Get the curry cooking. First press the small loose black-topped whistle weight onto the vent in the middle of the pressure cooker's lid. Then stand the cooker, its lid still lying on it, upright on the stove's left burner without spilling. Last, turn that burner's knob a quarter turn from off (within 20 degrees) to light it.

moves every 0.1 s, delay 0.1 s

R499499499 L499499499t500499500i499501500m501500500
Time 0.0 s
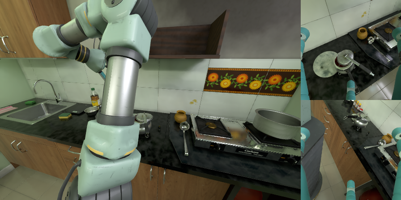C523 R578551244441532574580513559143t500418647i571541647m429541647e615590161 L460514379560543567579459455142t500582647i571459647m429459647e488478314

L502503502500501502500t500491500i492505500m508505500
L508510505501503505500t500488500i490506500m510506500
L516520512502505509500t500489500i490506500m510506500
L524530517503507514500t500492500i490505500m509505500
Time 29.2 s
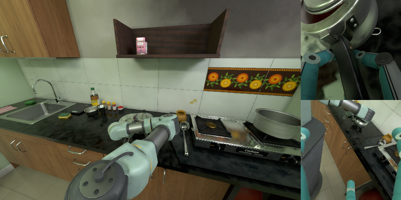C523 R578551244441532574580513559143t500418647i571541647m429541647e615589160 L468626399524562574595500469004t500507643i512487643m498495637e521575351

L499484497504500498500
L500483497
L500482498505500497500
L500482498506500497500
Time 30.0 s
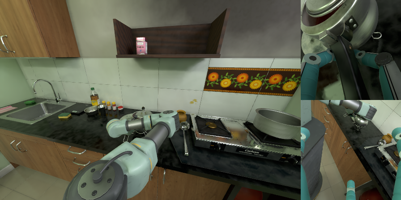C523 R578551243441532574580513559143t500418647i571541647m429541647e615589160 L468619399525561575595500469004t500507643i510486642m498496637e521570352

L500495498506500498500
L500495498506500497500
L500495497506500497500
L500495497506500497500
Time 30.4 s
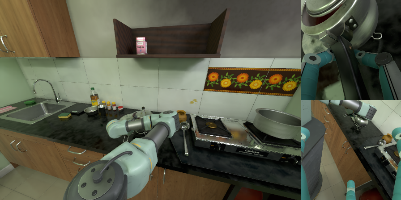C523 R578551244441532574580513559143t500418647i571541647m429541647e615589160 L468619399525559577595500469004t500507643i510486642m498496637e521571352

hold
hold
L500492500505503498500
L501490502505507498500
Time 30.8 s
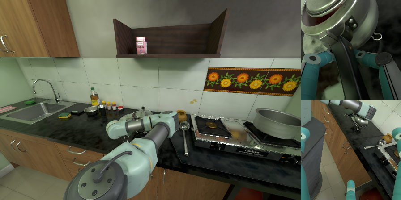C523 R578551244441532574580513559143t500418647i571541647m429541647e615589160 L468619399525558577595500469004t500507643i510486642m498496637e521571352

L503486505505512498500
L504484507505515497500
L506481510505518497500e478478514
L507479512505521497500e475464514
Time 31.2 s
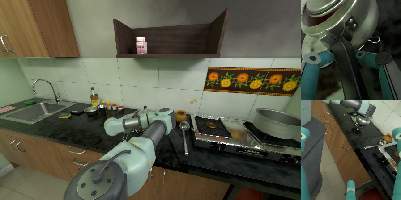C523 R578551244441532574580513559143t500418647i571541647m429541647e615589160 L469616401536558573590500456004t500507643i510486642m498496637e517569354

Re498498498 L510478513505522497500e472454514
L513477512505523497500e475453511
L520476512505523497500e483462506
L529474511504523498500e494467500
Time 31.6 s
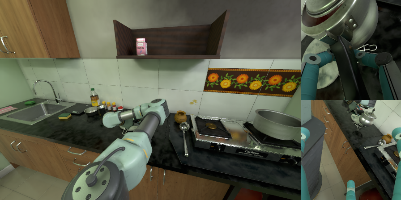C523 R578552243441532574580512559143t500418647i571541647m429541647e614590159 L474612406554557563576501435003t500507643i510486642m498496637e508557359

L542467513504522497500e505469495
L552466512504521497500e514474491
L557467510503520496500e521481488
L559467509503520496500e520484488
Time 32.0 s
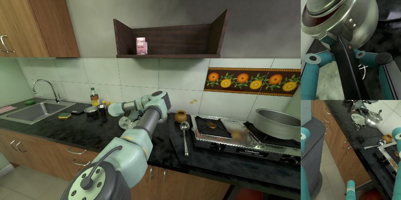C523 R578551243440532574580513559143t500418647i571541647m429541647e614590159 L488602411567557547556503417003t500507643i510486642m498496637e509548357

L560469507502519496500e519486488
L561471505502519496500e519490488
L562475503502517496500e521495487
L562478500502515496500e524502486
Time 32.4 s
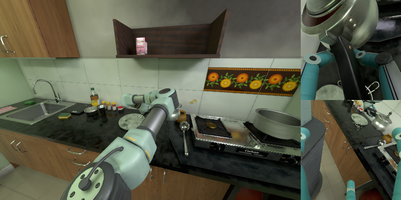C523 R578551243441532574580513559143t500418647i571541647m429541647e614589159 L510594413576557531536503407003t500507643i510486642m498496637e516543353

L562482496502510496500e529508483
L561485493e534513479
L561489491e537517475
L560491489
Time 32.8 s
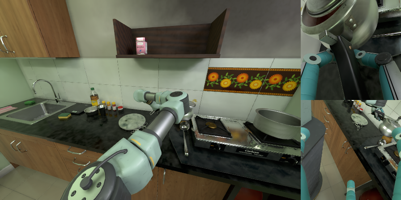C523 R578551243441532574580513559143t500418647i571541647m429541647e614589159 L531589413579558522525504403003t500507643i510486642m498496637e527544347

L560493487
L559494486
L559496485
L559496485
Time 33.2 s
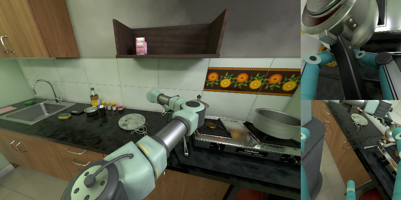C523 R577551243441532574580513559143t500418647i571541647m429541647e614589159 L552589410578558522525504403003t500507643i510486642m498496637e539551337

L559496485
L558495485
L554494486
L547495488
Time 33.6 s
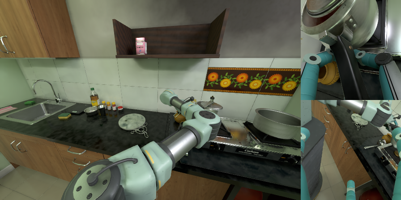C523 R577551243440532574580513559143t500418647i571541647m429541647e614589160 L573590406578558522524504403003t500507643i510486642m498496637e548557327

L536494490
L525495493
L513494495
L505494497
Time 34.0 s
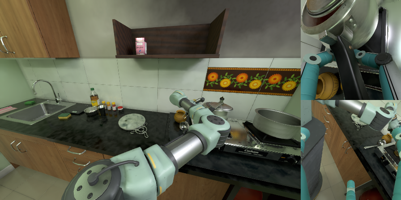C523 R577551243440532574580513559143t500418647i571541647m429541647e613589160 L586590403578558522525504403003t500507644i510486642m498496637e552558321

hold
L498494498500500494500
L498494498499500494500
hold
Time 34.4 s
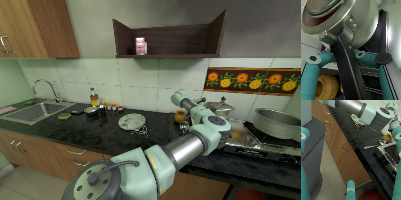C523 R577551243441532574580513559143t500418647i571541647m429541647e614589160 L587590403579557522525503403003t500507644i510486642m498496637e552558320

L497494498499500495500
L497495498
L497495498500500495500
L498496498
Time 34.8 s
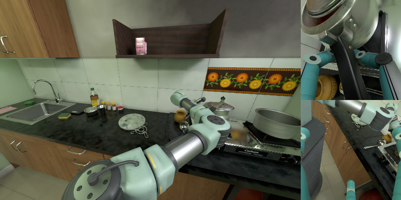C523 R577551243440532574580513559143t500418647i571541647m429541647e613589160 L587590403579557521525501403003t500507643i510486642m498496637e552558320

L498500498500500495500
L498505498
L498508498499500496500
L498509498
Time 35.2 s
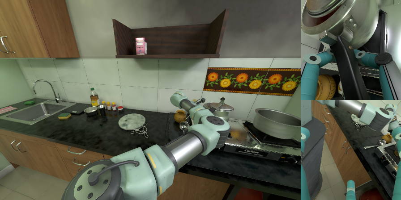C523 R577551243441532574580513559143t500418647i571541647m429541647e614589160 L587592403579557521525501403003t500507643i510486642m498496637e552559321

L498508498
L498507498500500497500
L498505498499500498500
L498503498499500500500
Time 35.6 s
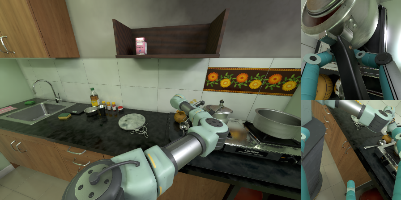C523 R577551243440532574580513559143t500418647i571541647m429541647e613589159 L587597403579558520525500403003t500507643i510486642m498496637e552561321

hold
hold
hold
L498499500
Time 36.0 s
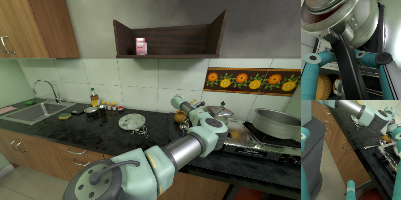C523 R577551244441532574580513559143t500418647i571541647m429541647e614589160 L587598403578560520525500403003t500507644i510487642m498496636e552562322

hold
R498499501t500504500i497498500m503498500 L499501500499500501500t500483490i491511493m508508492
R501504508500502500500t500512500i490494500m510494500 Lt500494497i498505498m503503497
R504511517501504499500i490494500m510494500 Lt500501500i501500500m499500500
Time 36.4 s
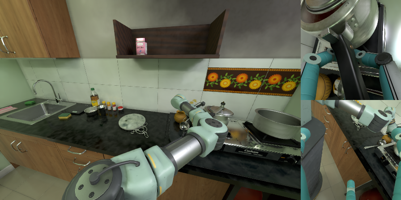C523 R578552244441532574580513559143t500421647i569540647m431540647e614590160 L588598403577561519524500403003t500507644i509487642m498495636e552562322

R507519528501506499500t500510499i491495499m509495499 Lt500503500i504499501m498499500
R508524535502507499500t500507499i491495499m509495499 L497500500500499499500t500503500i505499501m497499501
R509527540502508499500t500505500i490495500m510495500 Lt500504500i505498501m496498501
R510528541502508499500t500505500i489494500m511494500 Lt500520501i517494503m481491507
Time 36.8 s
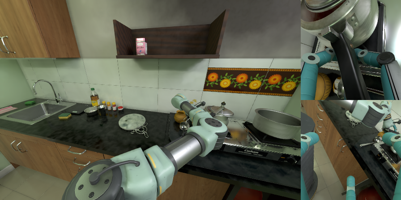C523 R581558254446532578584511554114t500434646i556532646m444532646e613593163 L588598403576561519525499403009t500511644i512486642m496495637e552562322

R511528541501508499500t500506500i489494500m511494500 L499499499t500529501i519494503m469485508
R511528541501508499500t500508500i490494500m510494500 L499499499t500522502i515497503m465483508
R510527541501509499500t500508500i490494500m510494500 L499498499500500500500t500509501i507500502m470486504
R510528541502509499500t500509500i490494500m510494500 Lt500500501m479490501
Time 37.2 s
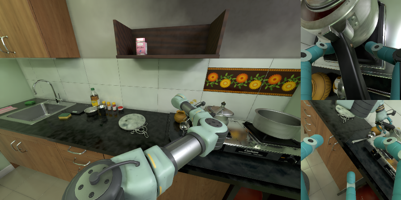C523 R585568268453531583588510546090t500442646i543525647m457525647e612599169 L588598403576561520525499403059t500537646i530481646m465480646e552562322

R510528540502509499500t500509500i490494500m510494500e491521524 Li500501500m489495500
R510528540502508499500t500509500i490494500m510494500e490521525 L498496499500500500500i500501500m497498500
R511527540502509499500t500511500i496497500m504497500e489520526 L497490499499500503500m503501500
R511527541502509498500t500512500i496497500m504497500 L495483499499500505500m506503500
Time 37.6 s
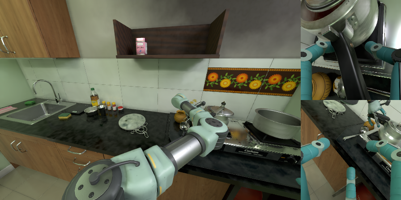C523 R589578283462529588592508537065t500453646i532519647m468519647e609606177 L587597403576562519525499403069t500536647i531482646m451473647e552562322

R511528540501509499500t500512500i497498500m503498500 L494477500498500507500m510505500
R510528540501508499500t500503500i494497499m506497499 L493474500498500508500m514507500
R510527540502508499500t500512497i481489493m519489493 L492471500498500507500m513506500
R510527541502508499500t500503499i496498499m504498499 L491467501499500506500m509505500
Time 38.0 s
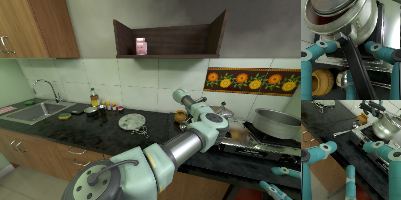C523 R594588297471528592596506528051t500464646i527516646m473516646e605612185 L586591403571568518525499403061t500536647i531482647m463479647e551557322

R511528540502508499500t500514496i488493495m512493495 L487462504499500506500
R511527540502508499500t500497502i510506504m490506504 L482458509499500505500
R511528540502508499500i509505503m491505503 L475459517
R510527540502508499500e479514533 L468463526
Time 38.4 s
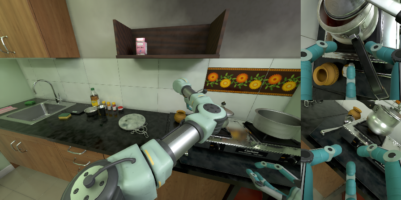C523 R598598311480526594598505519036t500471645i521512645m479512645e600618194 L581578405566573517525500403056t500536647i531482647m469482647e549548325

R510528540502508499500 L464469531
R509528540502509499500 L464473532
R508530540502509499500 L470479526
R507531539502509499500 L478484518
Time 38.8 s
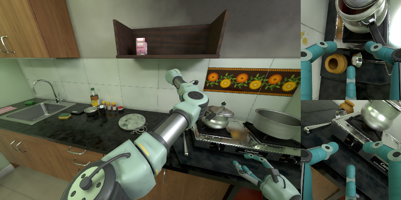C523 R602609326489524597599504510050t500467647i528516647m472516647e593622205 L570568416566574517525499403056t500536647i531482647m469482647e539541336

R505532537502508499500 L488490508
R502534534501507499500 L495494502
R498536532501506499500
R495537530501505499500
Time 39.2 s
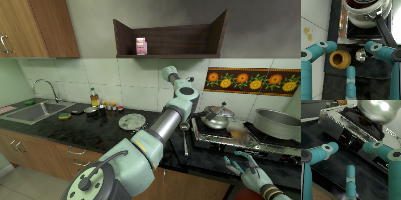C523 R604620339498522597600503501050t500467647i528516647m472516647e585625215 L566566420566574517525499403056t500536647i531482647m469482647e532538341

R494532526502505500500
R494525520501504500500
R496514511
hold
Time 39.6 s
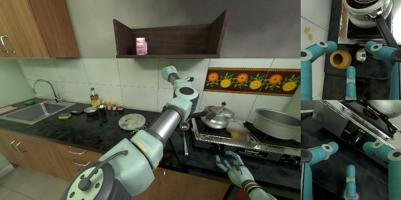C523 R603631348503521598600502496050t500467647i528516647m472516647e578626223 L566566420566573517525499403056t500536647i531482647m469482647e532538341

L499498496
hold
hold
R499498498
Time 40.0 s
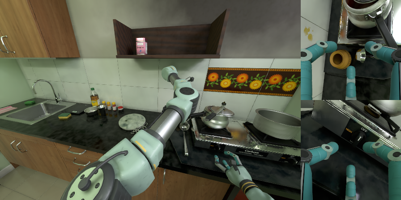C523 R602633349504521598600502496050t500467647i528516647m472516647e577626224 L566566420566573517525499403056t500536647i531482647m469482647e532538341

hold
R499497498
R498496497e497501502 L499499497
hold
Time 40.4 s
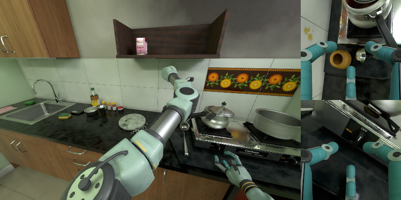C523 R602632349504521598600502496050t500467647i528516647m472516647e577626224 L566566420566573517525499403056t500536647i531482647m469482647e532538341

R498497497 L499499497
hold
hold
R500498500t500501500i499500500m501500500
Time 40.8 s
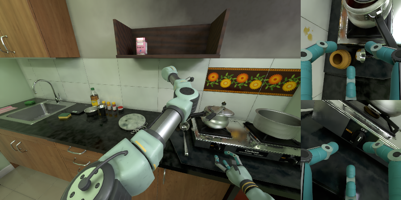C523 R602632348504521598600502496050t500467647i528516647m472516647e576627224 L566566420566573517525499403056t500536647i531482647m469482647e532538341

R503498506t500504499i496498499m504498499
R506498514t500514496i483491494m517491494
R508498520501501499500t500503499i497498499m503498499
R508499522t500513496i485491494m515491494
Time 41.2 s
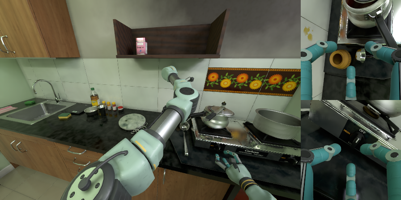C523 R604632352503521598600502496032t500475645i520512644m480512644e577625227 L566566420566573517525499403056t500536647i531482647m469482647e532538341

R507499520t500496502i506503503m494503503
R506498518500500500500
R504498515
R503497513
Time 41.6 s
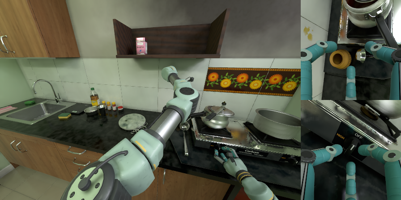C523 R606632359504520598600502495036t500473646i522512646m478512646e577618235 L566566420566574517525499403056t500536647i531482647m469482647e532538341

R501497508
hold
hold
hold
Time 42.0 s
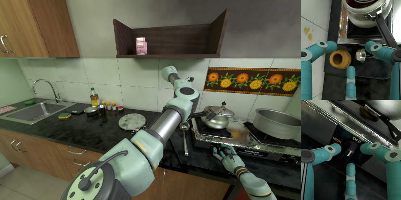C523 R607632363504520598600502495040t500472646i524514646m476514646e576613240 L566566420566573517525499403056t500536647i531482647m469482647e532538340

hold
hold
hold
R498496496
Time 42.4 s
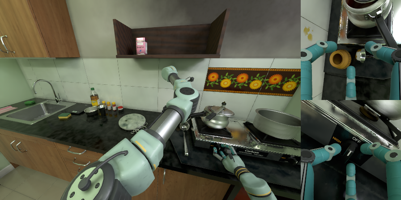C523 R607632363504520598600502495040t500472646i524514646m476514646e576613240 L566566420566573517525499403056t500536647i531482647m469482647e532538341

R498496495
hold
hold
hold
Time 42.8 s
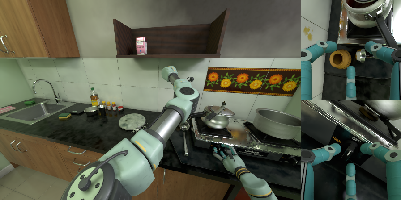C523 R608632362504520598600502495040t500472646i524514646m476514646e577613240 L566566420566573517525499403056t500536647i531482647m469482647e532538341

hold
Rt500508500i493496500m507496500
Rt500512500i490494500m510494500
Rt500512500i490494500m510494500
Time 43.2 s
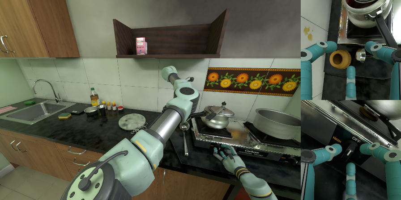C523 R607632362504520598600502495033t500476647i521512647m479512647e577613240 L566566420566573517525499403056t500536647i531482647m469482647e532538341

Rt500504499i495497498m505497498
Rt500513493i483490490m516491490
Rt500524485i471483478m527485479
Rt500526484i470482476m527485479
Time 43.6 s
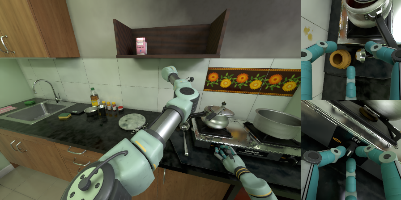C523 R607632363504520598600502495014t500483646i515509646m492505642e577613240 L566566420566573517525499403056t500536647i531482647m469482647e533538341

Rt500525484i470481475m518487484
Rt500526484i469481475m512487488
Rt500526483i468481474m512487487
Rt500527482i468480472m513486486
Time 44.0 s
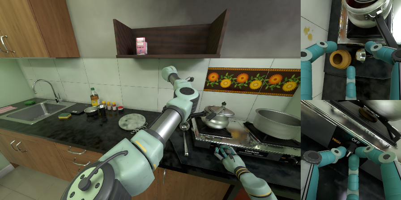C523 R607632363505520598600502495010t500483646i514509645m502505637e577613240 L566566420566573517525499403056t500536647i531482647m469482647e533538341

hold
R499500497499499496500t500528481i467480471m514486485
R498499497498498489500
R498499497498496483500
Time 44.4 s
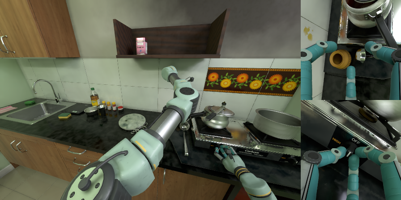C523 R608631363505519598600499495010t500483645i514509645m502505637e577613240 L566566420566573517525499403056t500536647i531482647m469482647e533538341

R498499497497495479500
R498499497497495478500
R498499496497496477500e510494498 L499499498
R498500496497495477500e510492498
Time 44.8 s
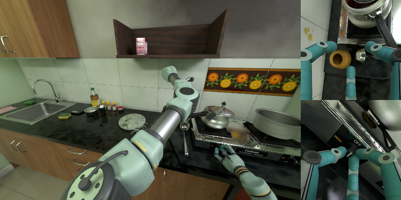C523 R607631363505520598597476500010t500483645i511511645m500506638e578613240 L566566420566573517525499403056t500536647i531482647m469482647e533538341

R499500496497495477500e512491498
R499501496496495477500e510492499
R499501496496495477500i475479475m519485482e510492499
R499502496496496477500e511491498
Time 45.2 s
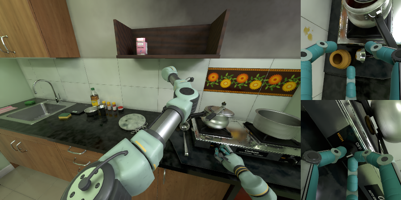C523 R607630363506521598587452505008t500483646i505510642m497505639e582611239 L566566420566573517525499403056t500536647i531482647m469482647e533538341

R499502496496496476500e512489498
R499502496497495476500e511487498
R500502496497495477500i476480476e511488499
R500502496496495477500e510488499 L500499498
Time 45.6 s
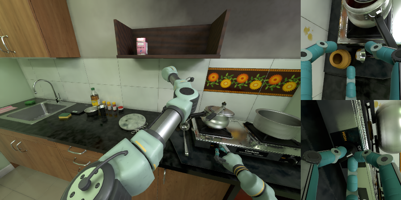C523 R607630364507521597571430510007t500483646i505510642m497505639e585608238 L566566420566573517525499403056t500536647i531482647m469482647e533538341

R500501495496496477500e510489499
R501501495496496477500e507491499
R501501495496495477500
R501501495496495477500
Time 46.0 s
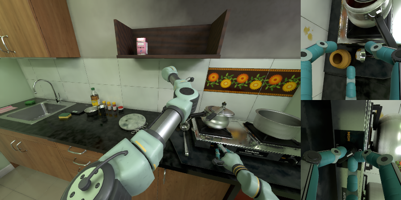C523 R606630364508522597550415516007t500483646i505510642m497505639e588605238 L566566420566573517525499403056t500536647i531482647m469482647e533538341

R502501495496495477500
R502501495497496477500
R502500495497496477500e505494500
R502500495496496477500
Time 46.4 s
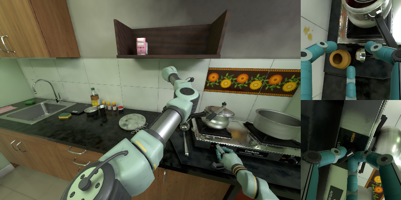C523 R606630364508523597525405520007t500483645i505510642m497506639e589604238 L566566420566573517525499403056t500536647i531482647m469482647e533538341

R503500495496495477500
R503500495497496481500
R504499495498498487500
hold
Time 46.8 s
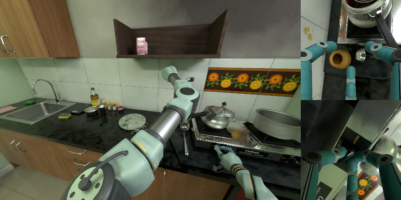C523 R605630363509524597501403524007t500483645i505510642m497506639e589603237 L566566419566573517525499403056t500536647i531482647m469482647e533538340

hold
hold
R505499495
R505499495499500496500
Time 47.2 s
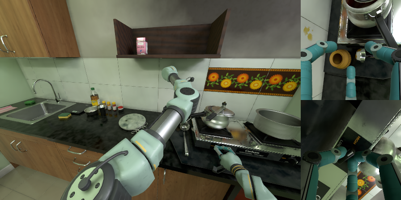C523 R605631363510524597498403524007t500483645i505510642m497505639e589604237 L566566419566573517525499403056t500536647i531482647m469482647e533538340

R504499495498498491500
R504499495497497486500
R504499495497497482500
R504499495497497481500
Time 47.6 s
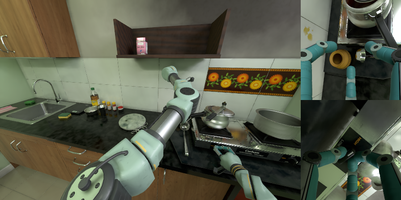C523 R605631363509524597487404525007t500483645i505509642m497506639e589603237 L566566419566573517525499403056t500536647i531482647m469482647e533538340

R504498495497497481500
R505498495497497484500
hold
R505497495
